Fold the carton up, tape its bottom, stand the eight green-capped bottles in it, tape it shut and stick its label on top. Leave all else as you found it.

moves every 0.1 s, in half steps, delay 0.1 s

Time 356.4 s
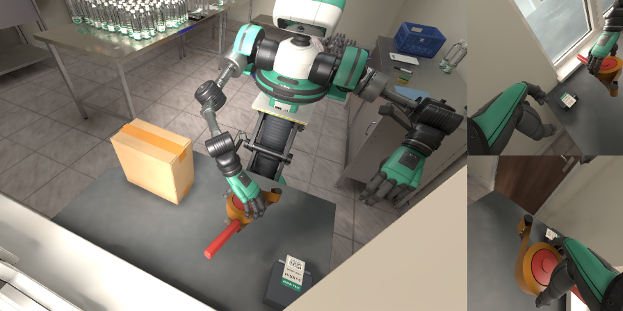C546 R517653342493600499586505449096t500490621i522608622m504605623r486597621l470582610e483613434 L591607330484599495561514578047t515484624i523423625m506422625r490459566l478461560e671594405

R500596502
R500584502
R500578502
R500570502500500500500
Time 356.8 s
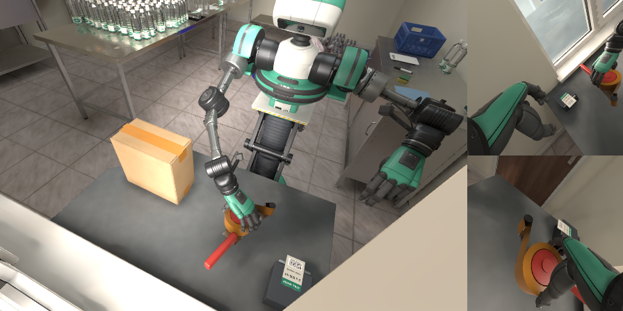C546 R516671343493600499586505449096t500490621i522608622m504605623r486597621l470582610e486618435 L591607330484599495561514578047t515484624i523423625m506422625r490459566l478461560e671594405

R502558500
R500542500
R500528500
R500512502
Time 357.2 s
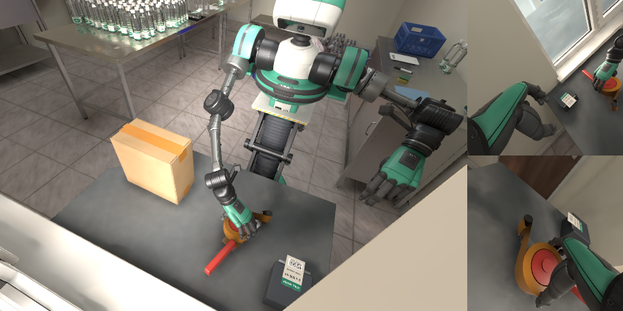C546 R516683343493600499586505449096t500490621i522608622m504605623r486597621l470582610e491620435 L591607330484599495561514578047t515484624i523423625m506422625r490459566l478461560e671594405

hold
R500504502
hold
hold
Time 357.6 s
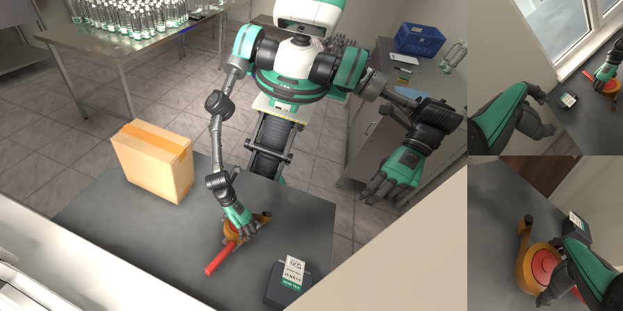C546 R517685343493600498586505449096t500490621i522608622m504605623r486597621l470582610e491620435 L591607330484599495561514578047t515484624i523423625m506422625r490459566l478461560e672594405

hold
R498472502
R498438502
R500404500494500498500
R502392504490500495500e458496517
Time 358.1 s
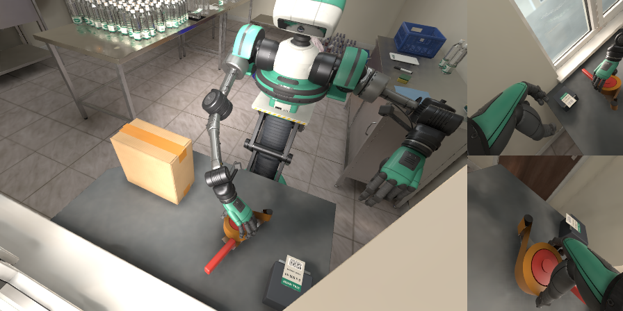C546 R516678343493600499586505449096t500490621i522608622m504605623r486597621l470582610e489620435 L591607330484599495561514578047t515484624i523423625m506422625r490459566l478461560e671594405

R501390510479498488500
R501390516469498481500
R498386522460496475500
R502378524454496470500 L494498503
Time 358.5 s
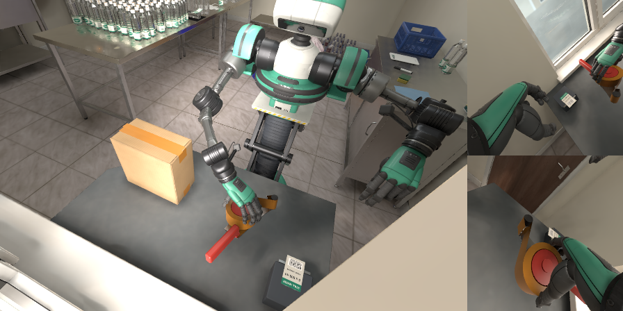C546 R517657344502598483586489450096t500490621i522608622m504605623r486597621l470582610e478622442 L591607330484599495561514578047t515484624i523423625m506422625r490459566l478461560e671594405

R502374524450496468500 L469500513504498504500
R504374524448496468500 L438502525505496508500
R504376524448496468500 L409504537509492513500
R500378526448496470500 L388502543511492515500
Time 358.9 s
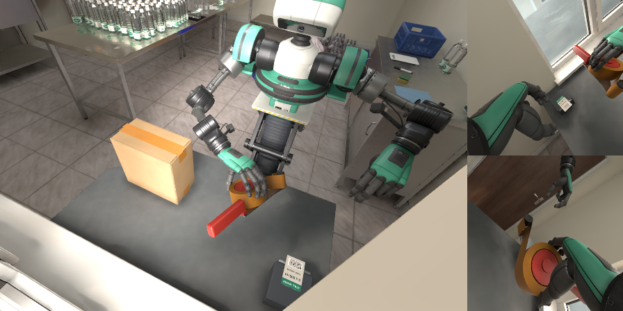C546 R518632348523584451581455462096t500490621i522608622m504605623r486597621l470582610e470628454 L583607333481598497560514579047t515484624i523423625m506422625r490459566l478461560e669595403

R481386535450498478500 L380502546513492517500
R458396545451502490500e490528549 L378504546513492517500
R431424557459510509500 L380504546511490517500
R410448565466516523500 L380504548511490517500
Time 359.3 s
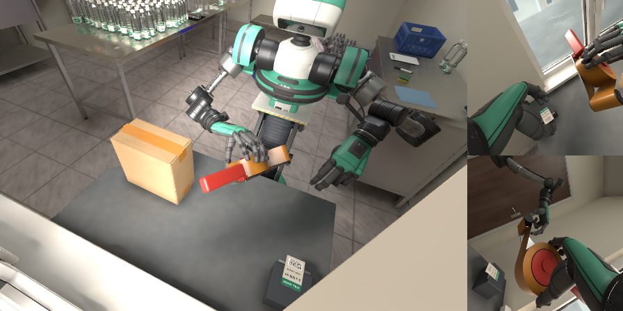C546 R513609354532559426574436481096t500490621i522608622m504605623r486597621l470582610e467633463 L559608342470595504553513584047t515484624i523423625m506422625r490459566l478461560e659602394

R396470568473520532500 L380502548511490517500e425524464
R392478569477520536500 L380504548513492517500e418522467
R390484567479522536500 L380504546513492517500e412522471
R390484567479522536500 L380506546513492517500e408524476
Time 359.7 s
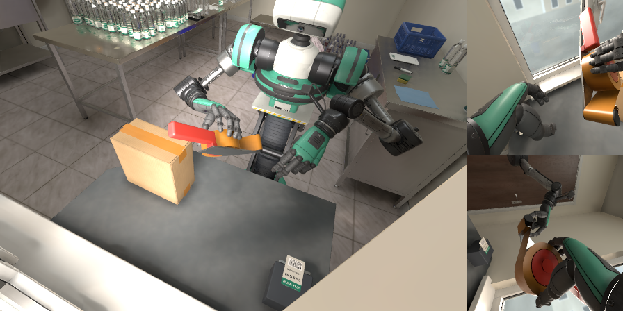C546 R492602367510548413584450481096t500490621i522608622m504605623r486597621l470582610e459633480 L534609352458590510546512588047t515484624i523423625m506422625r490459566l478461560e643607387

R390486565479522538500 L382504546511490517500e405522482
R390484565481522539500e493494586 L386502545511490517500e407518488
R390486567481524539500e506502579 L403504538509492515500
R390486565479524536500 L423502530507494513500
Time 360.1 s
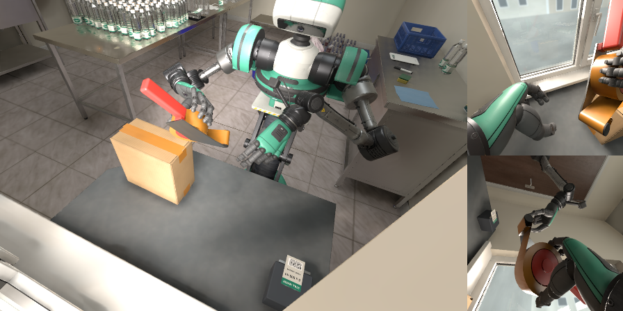C546 R470599380486534407591468474096t500490621i522608622m504605623r486597621l470582610e455631498 L510609361448584514539509591047t515484624i523423625m506422625r490459566l478461560e624611383

R388488565479524538500 L458500519
R388488563479522536500
R388488563481524537500
R393488561481522535500
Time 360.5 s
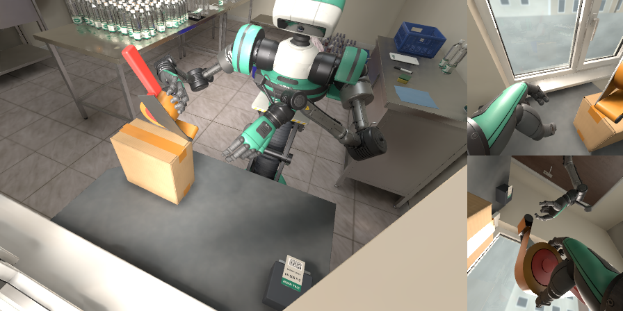C546 R447596392466514407592487464096t500490621i522608622m504605623r486597621l470582610e460634510 L502609364444582515537509592047t515484624i523423625m506422625r490459566l478461560e615613383

R405490552483520531500 L502500500
R426494540486516523500
R458498521493510513500
R483500509
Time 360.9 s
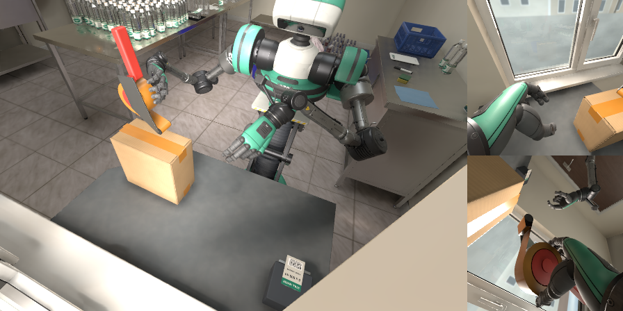C546 R430593402453496412588500453096t500490621i522608622m504605623r486597621l470582610e465639514 L503610364444582515537509592047t515484624i523423625m506422625r490459566l478461560e615613383

hold
hold
hold
B500498500
B500491500
